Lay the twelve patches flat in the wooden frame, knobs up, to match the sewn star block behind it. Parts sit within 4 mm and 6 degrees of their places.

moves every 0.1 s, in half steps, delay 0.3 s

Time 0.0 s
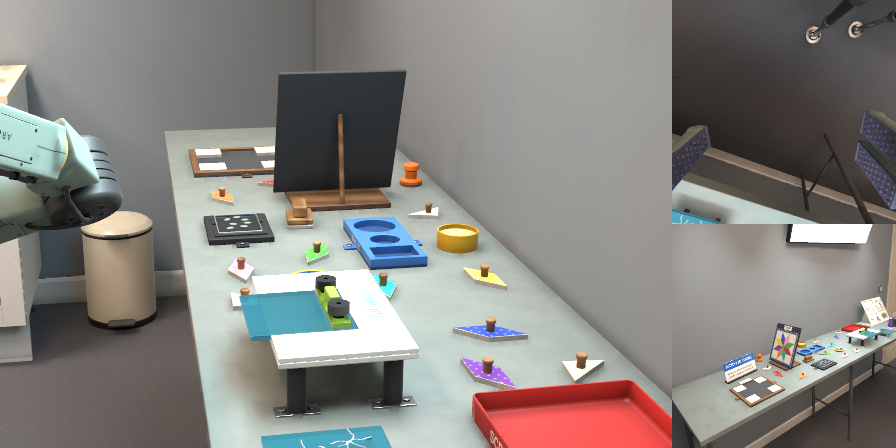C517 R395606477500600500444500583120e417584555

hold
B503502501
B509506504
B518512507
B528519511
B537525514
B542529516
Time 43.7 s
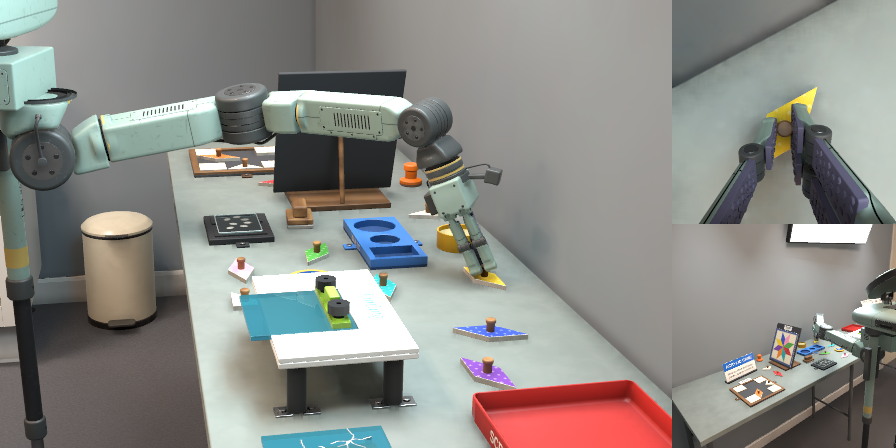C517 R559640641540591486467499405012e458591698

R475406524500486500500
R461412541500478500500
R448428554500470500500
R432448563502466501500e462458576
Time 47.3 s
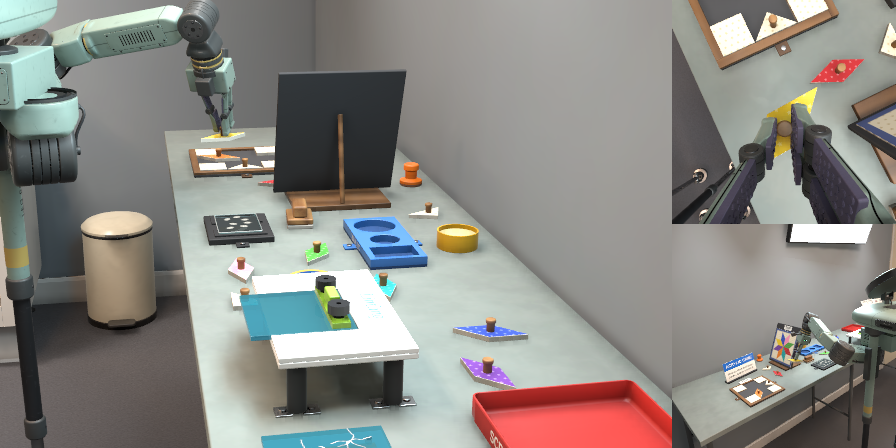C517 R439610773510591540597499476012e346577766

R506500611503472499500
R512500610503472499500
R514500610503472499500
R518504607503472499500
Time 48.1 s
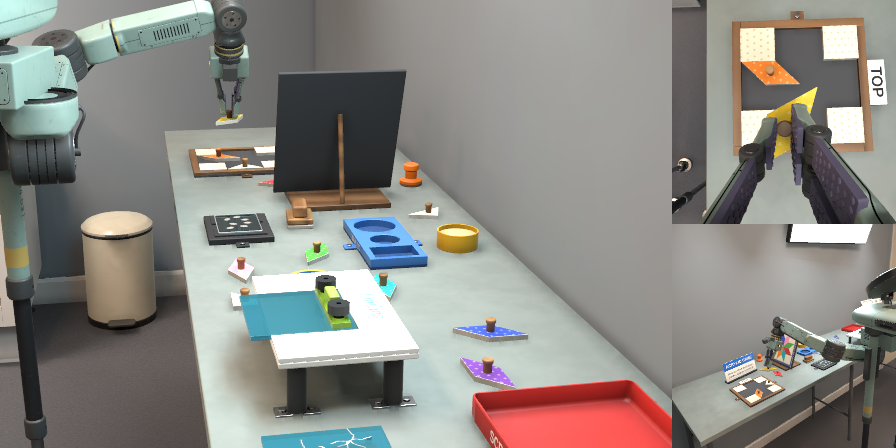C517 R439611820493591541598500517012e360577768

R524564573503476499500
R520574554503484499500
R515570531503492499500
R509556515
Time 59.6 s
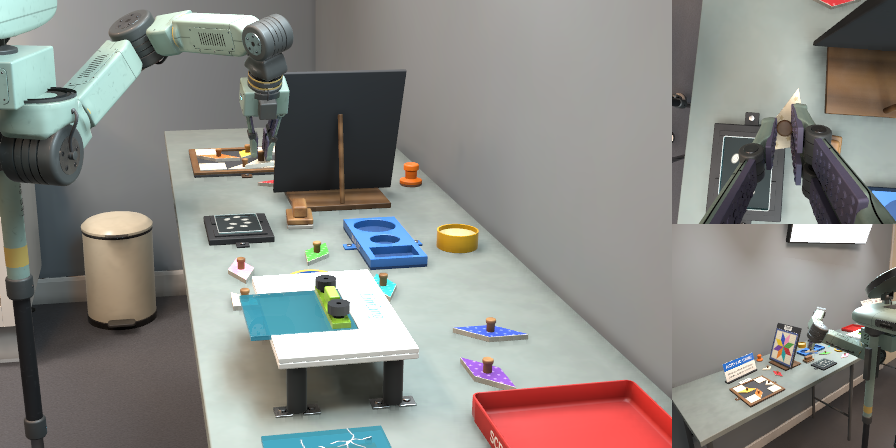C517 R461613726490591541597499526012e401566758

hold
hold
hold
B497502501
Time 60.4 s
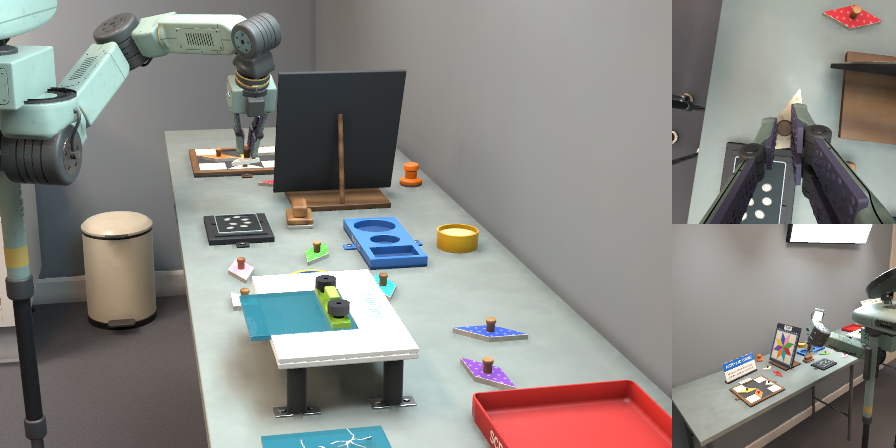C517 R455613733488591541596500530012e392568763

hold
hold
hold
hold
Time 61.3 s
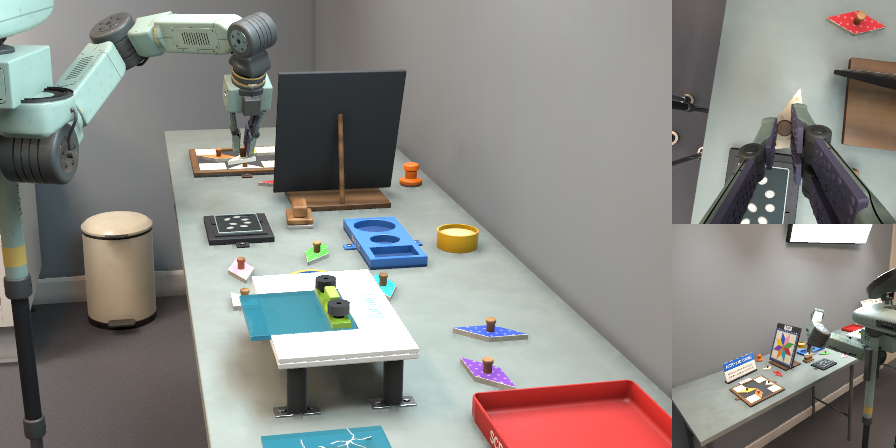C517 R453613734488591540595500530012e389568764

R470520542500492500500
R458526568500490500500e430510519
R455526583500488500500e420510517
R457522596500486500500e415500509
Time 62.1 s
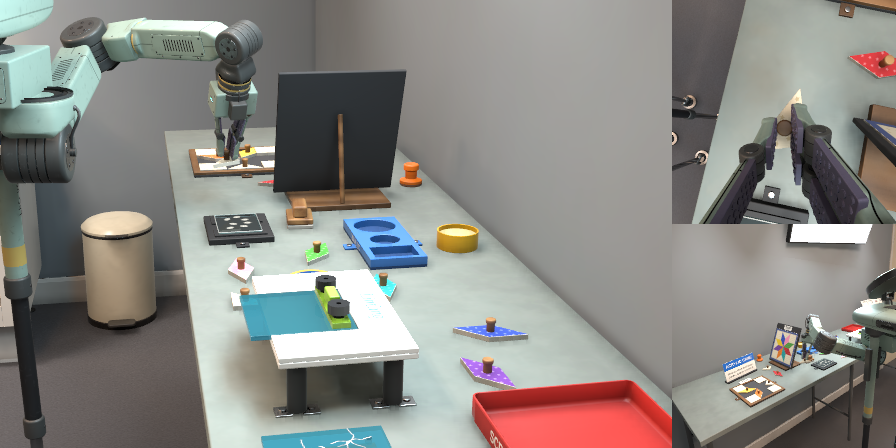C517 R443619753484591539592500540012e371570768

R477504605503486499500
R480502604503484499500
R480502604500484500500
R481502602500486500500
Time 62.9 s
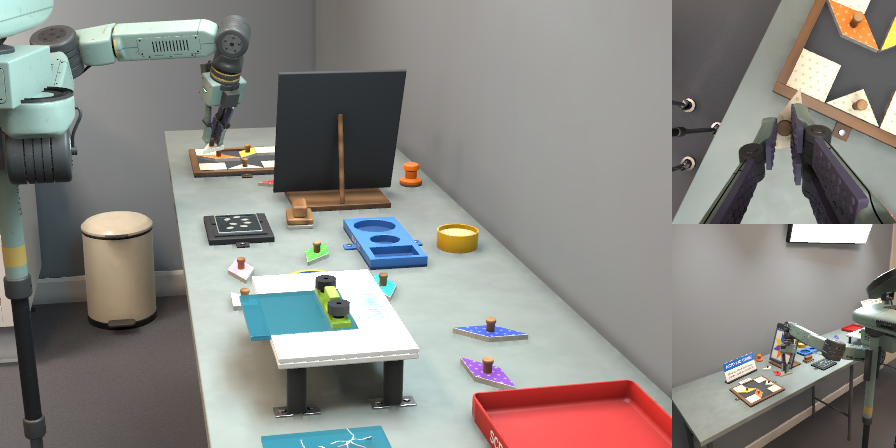C517 R431622797475591533581501559012e356575769

R480524597503486499500
R482536579502488501500
R487546556502492501500
R493542529503496499500
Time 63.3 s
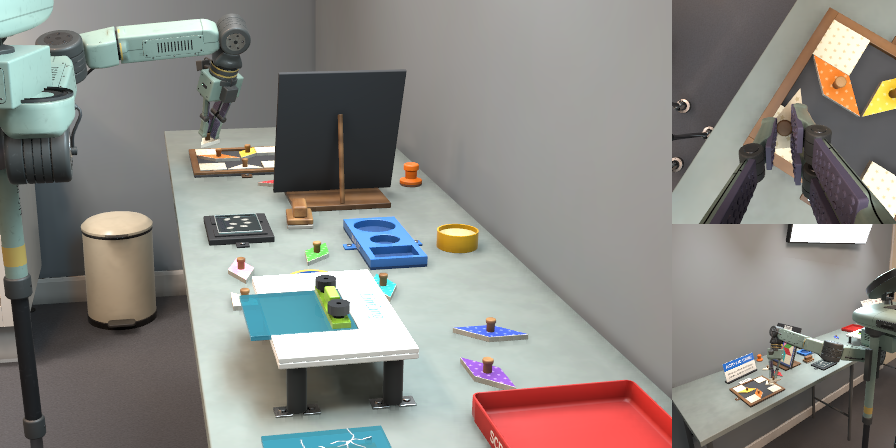C517 R426624819471591530573500568012e359577770

R498534513
R501518503
hold
hold
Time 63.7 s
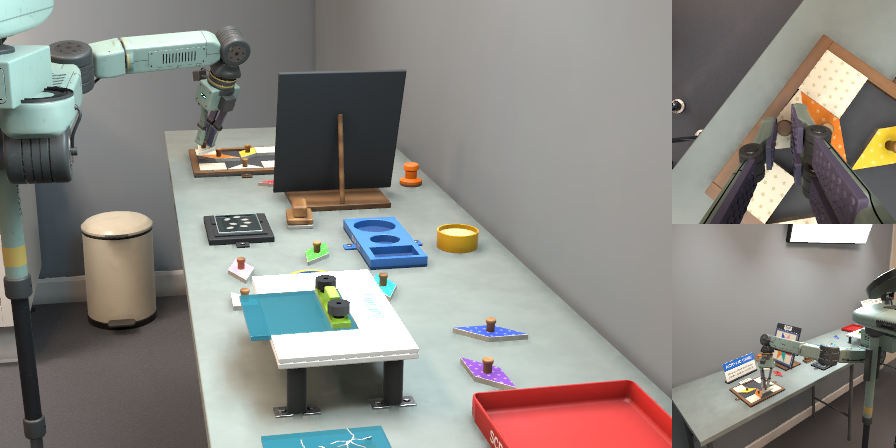C517 R422632832469591529568500573012e361582772

hold
R501500498500496500500
R499502497500492500500
hold
R500504500
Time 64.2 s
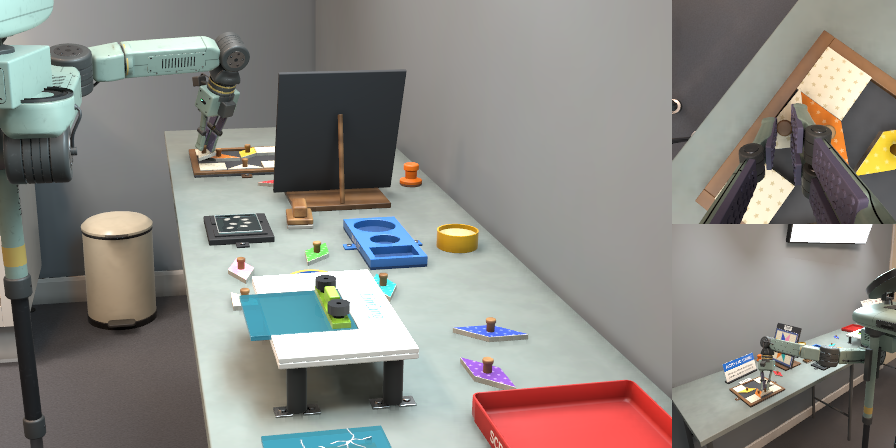C517 R422635833469590529568499573012e361584772

R500510500
R500518500
R502518501
R501512503
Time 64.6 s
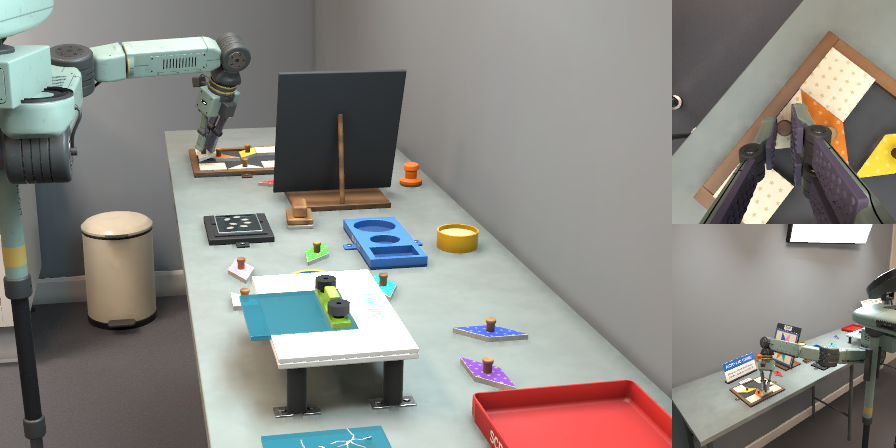C517 R422635832468590528565499576012e362584773

hold
hold
hold
R502502501500500500510
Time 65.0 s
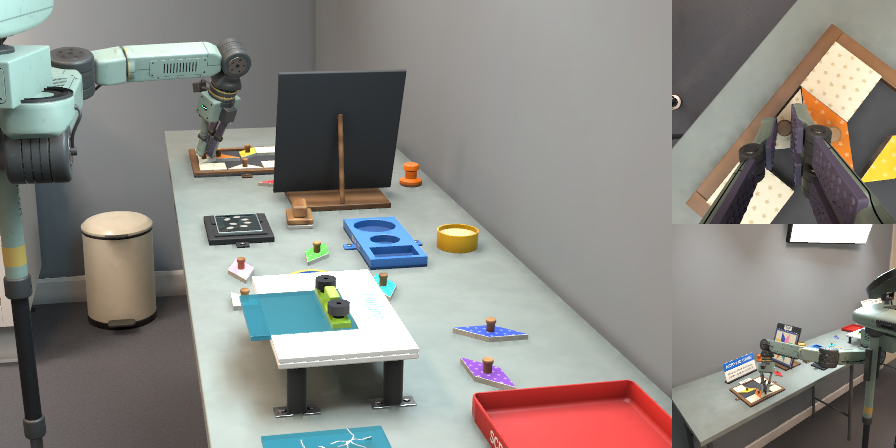C517 R422638833468590528566500576012e362585773

R502502501500500500506
hold
hold
R498494499
R499474497
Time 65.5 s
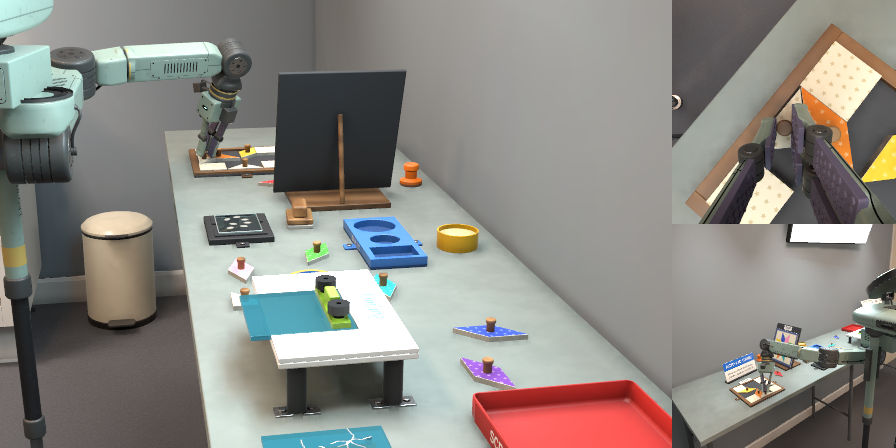C517 R422638833468590528566500576016e362585773

R500448493e501482496
R501424477498502499500
R502414456497504498516
R507428428496508495500
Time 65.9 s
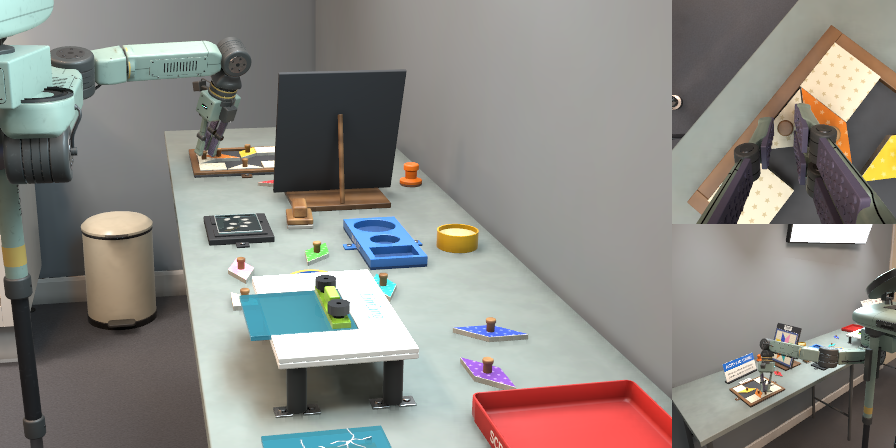C517 R422636832468590528566500576018e362584773

R510458408494510494500
R513482396493512496500
R515498393493512496500e473482490
R519506391493512496500
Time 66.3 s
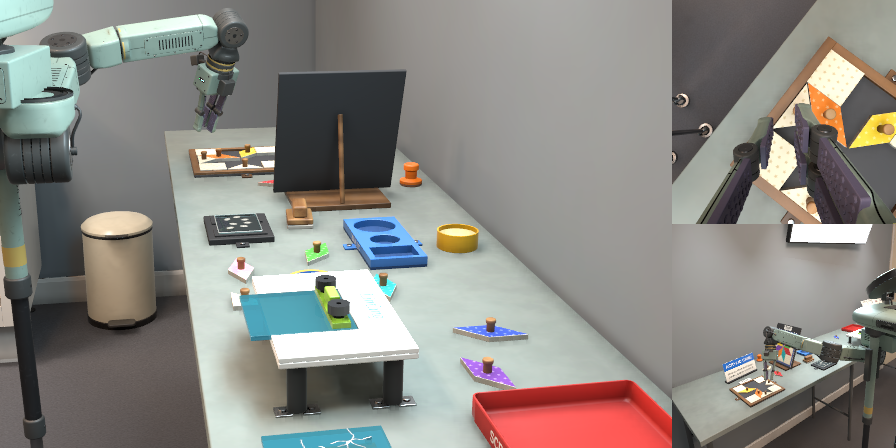C517 R423620823471592528568499573022e359577770

R522508390493510496500
R524506389492510497500
R525506392492510497500
R531506391492510495500
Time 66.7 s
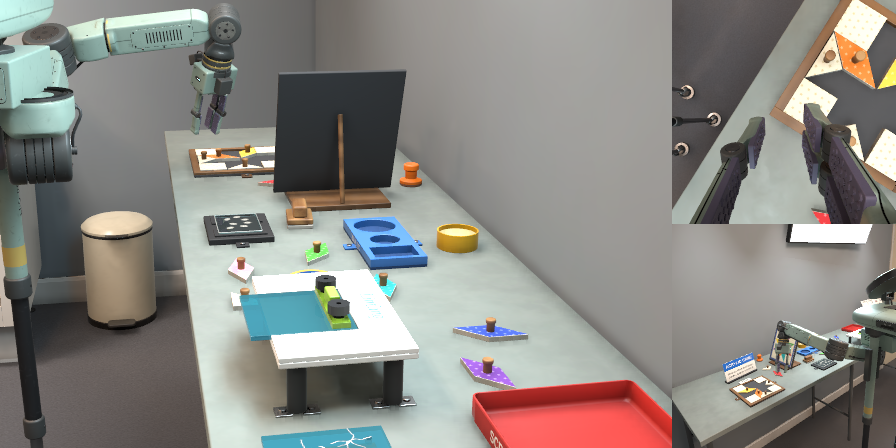C517 R427618801477593527575499567034e353573768

R533506395492510495500
R537506393492510497500
R538506394492510497500
R541506393492510497500e555498503
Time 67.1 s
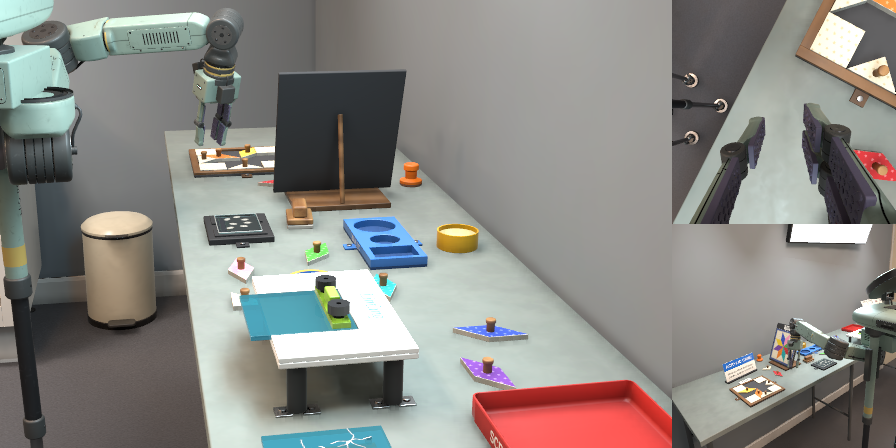C517 R432619778482595525579499561034e354572768

R542504396492508497500e561498502
R545504398493508496500e566494498
R547504399493510496500e571492494
R548504400492510497500e583506494
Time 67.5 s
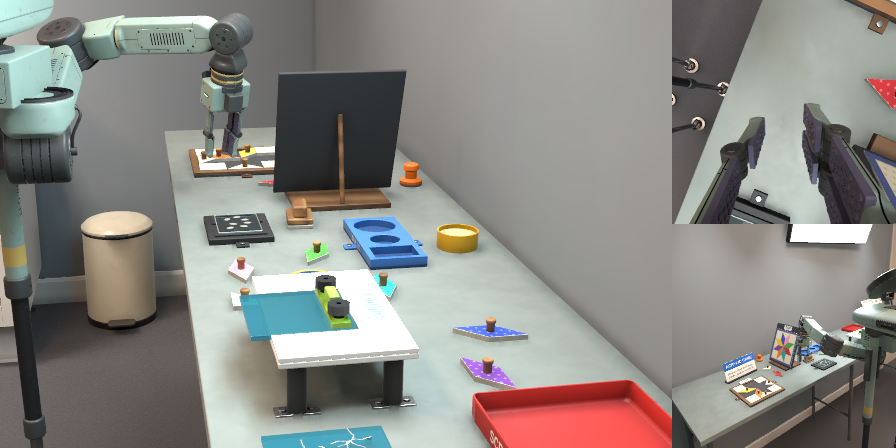C517 R440620755486596522584500554034e363571768

R550504401492510497500e588510490
R552504405493508496500e586504482
R552502405495508497500
R555502405494510498500
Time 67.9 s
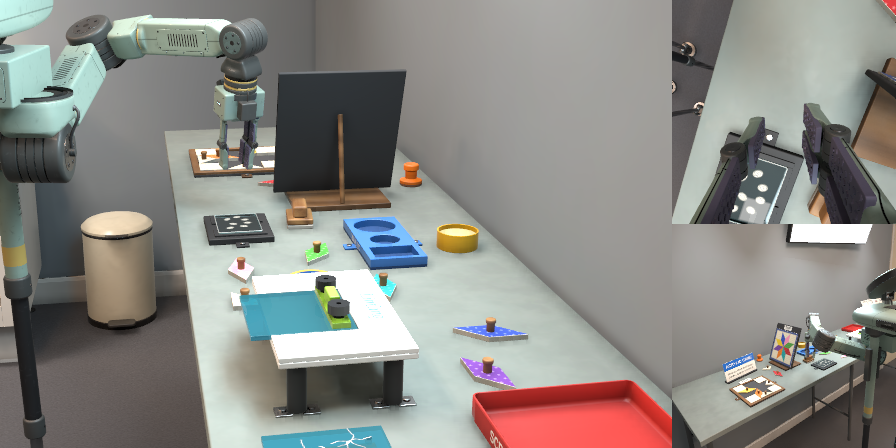C517 R451621733490598519587500549034e379570767

R558502404492510497500
R557502406493508496500
R557502406495508497500
R558502407495510497500e582506448
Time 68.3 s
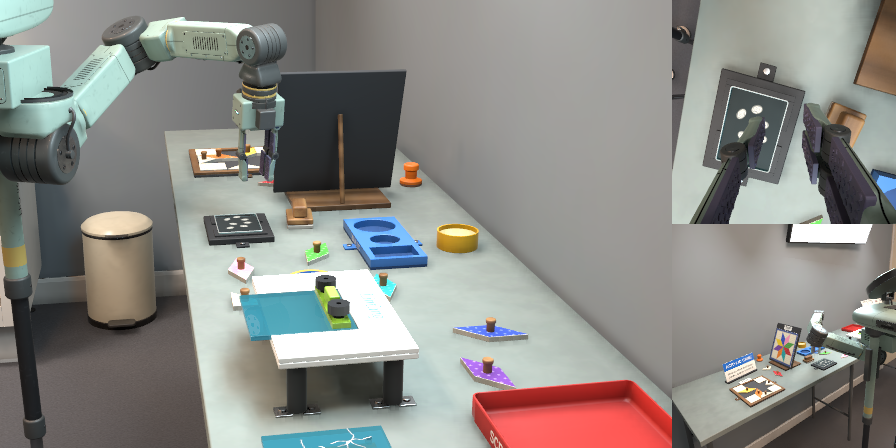C517 R462621713492598516591500543034e398569762

R560502408493510496500
R562502409493508496500
R562500409495508497500
R565502408494508498500
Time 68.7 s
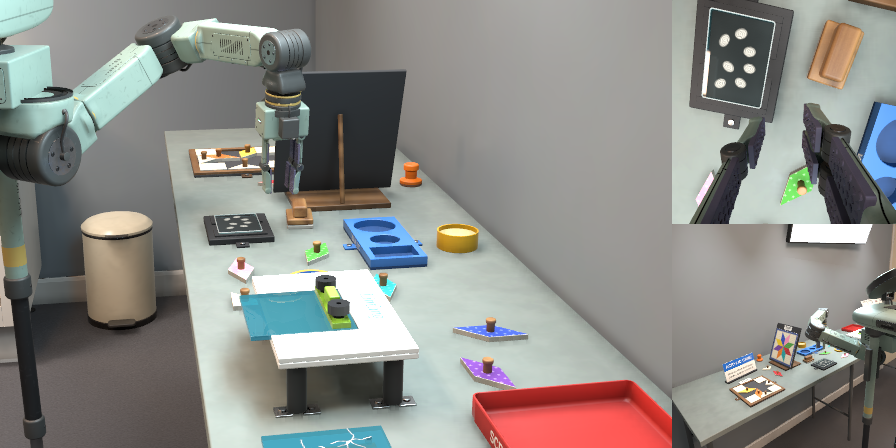C517 R475622693495599513593500536034e417568751

R564502410494508498500
R564502410493508496500
R564502410493508496500
R564502410495508497500
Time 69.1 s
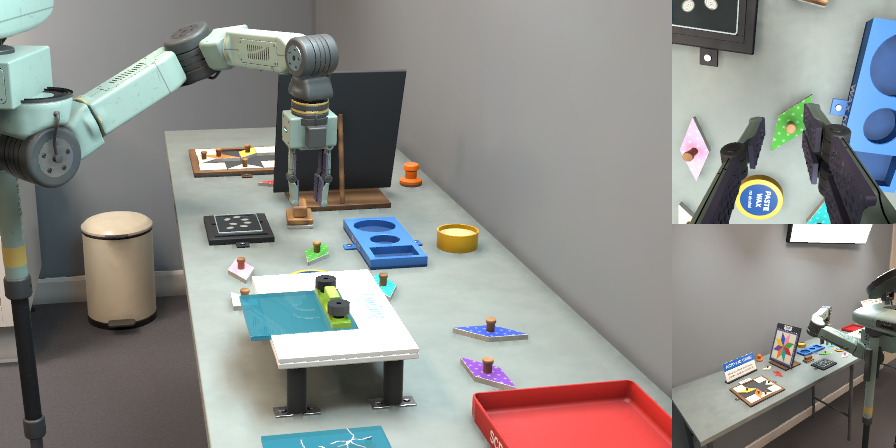C517 R488622673497600509595501531034e432569737

R562502412495508497500
R561508411495508497500
R560516412495508497500
R552526424495508497500
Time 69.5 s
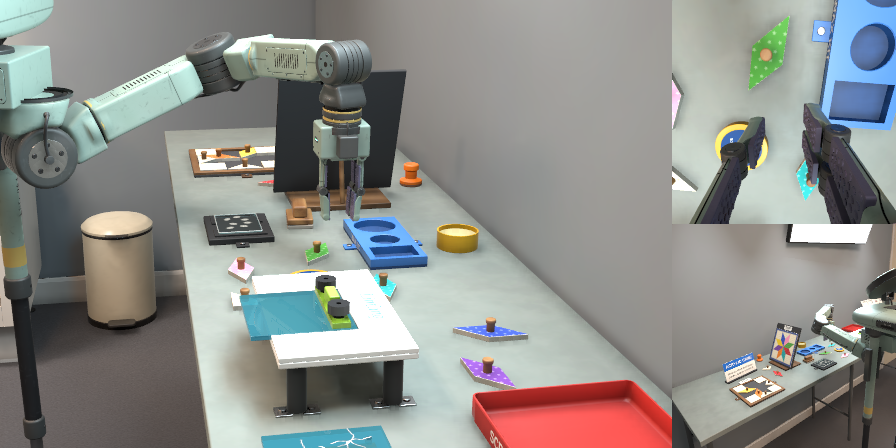C517 R502622654498600505597501525034e445572719

R541534441495506497500
R527534465497504498500
R515530484
R507520497
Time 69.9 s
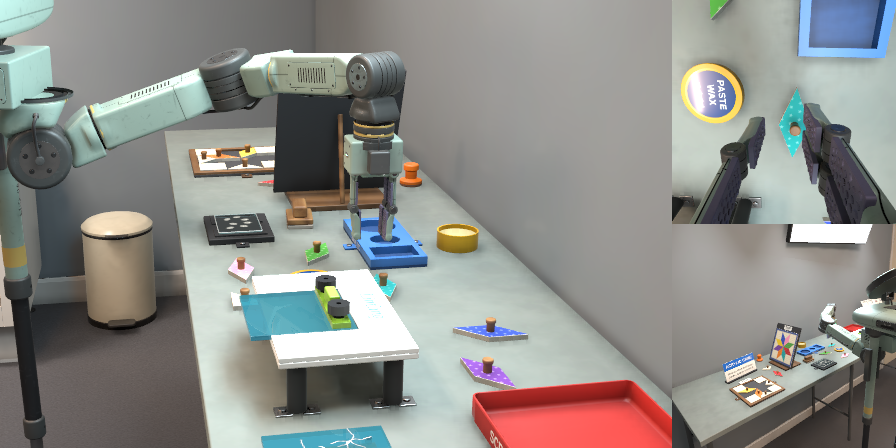C517 R514625635499600502598501519034e452577699

hold
hold
hold
R499524502498502499500
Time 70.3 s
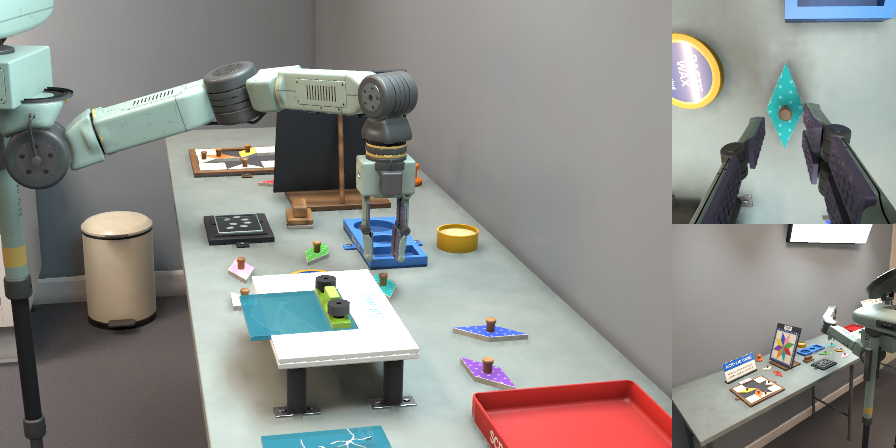C517 R518631630499600501598501517034e454581693

R499546502
R501550503500502500500
R502536501500500500466
R500520500500500500500
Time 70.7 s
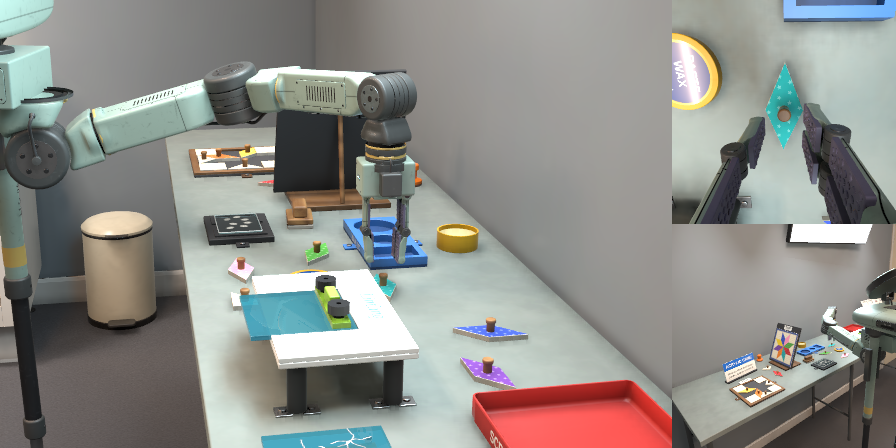C517 R518633630500600500599500517034e454581694

R500508500
R500502500
hold
hold
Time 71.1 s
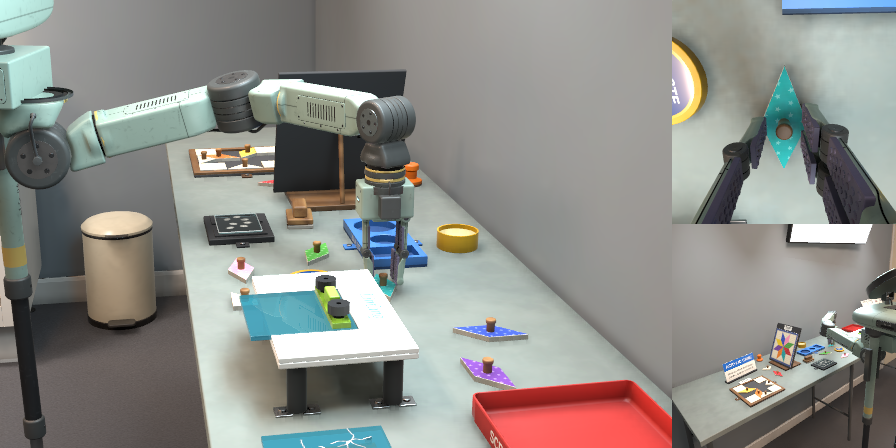C517 R518641630500600500599500516029e455585696

hold
hold
hold
R499472502
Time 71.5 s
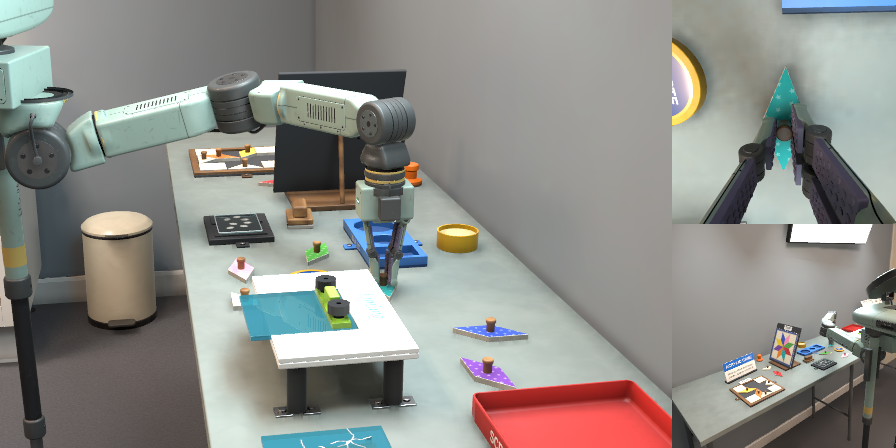C517 R518641630500600500599500516012e455585696

R497442505e496480499
R486418517500506500500
R475414534500510500500
R456440557500514500500
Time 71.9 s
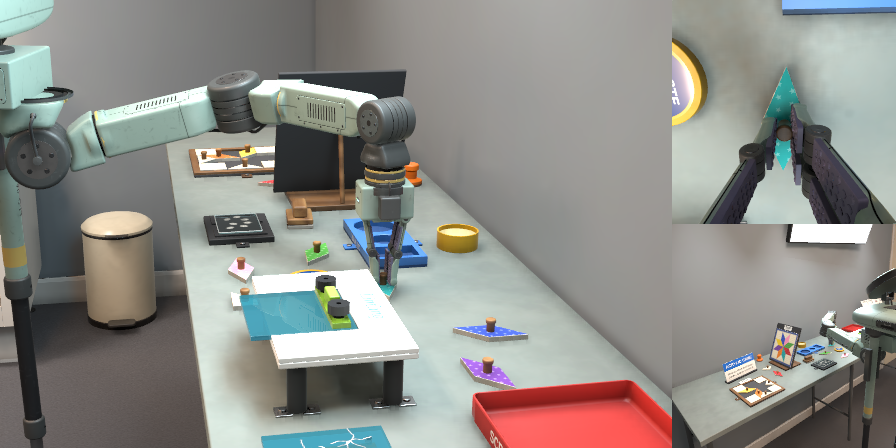C517 R518639630500600500599500516012e455584696

R441474576502516501500
R433496585501516503500
R430500588501516503500
R428500589501518503500
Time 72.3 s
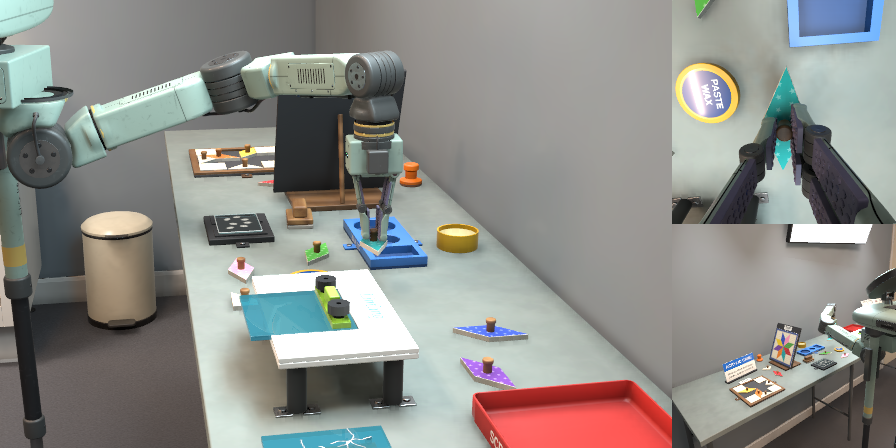C517 R512623638501600500600499510012e451576704

R430500586501518503500
R433502585501516503500
R431502587501516503500e439512587
R429502587499516502500
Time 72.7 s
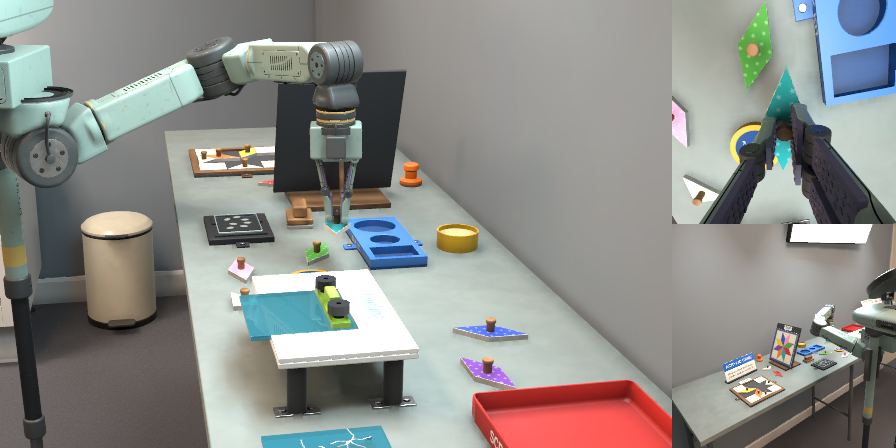C517 R497622656501600500600499497012e441574727

R431502587499516502500
R433500588501516503500
R434502590501516503500
R434502593501516503500
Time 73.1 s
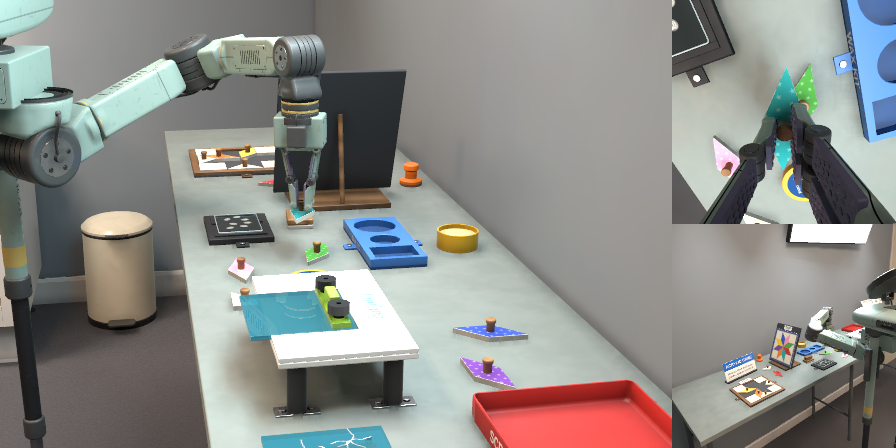C517 R482623674502600500599498485012e427575746

R437500593501516503500
R439500594501516503500e396504549
R442502593501516503500e393504543
R442502596502516501500e388498532
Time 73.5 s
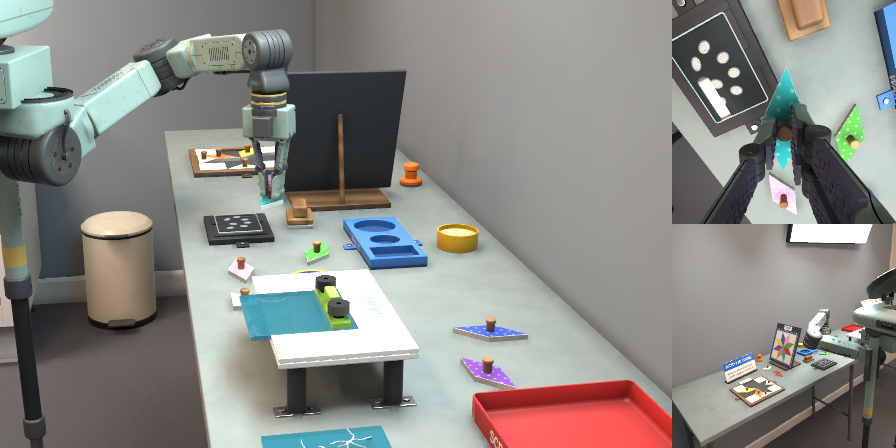C517 R468623693501600500597499474012e409579761

R445500598500516500500e387498524
R450500599500516500500e394504517
R454500599501516503500e397496507
R457500599501516503500e408500502
